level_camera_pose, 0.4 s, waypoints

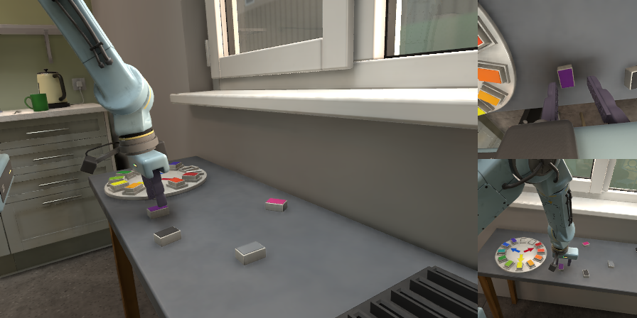R -181 203 597, 10 99 7, 55 0 -84, 42. Camera 245, -2 24 97, 100 7 0
R455551399510599507555500416042

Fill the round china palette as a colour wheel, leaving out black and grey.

R455553399510599507554500416032
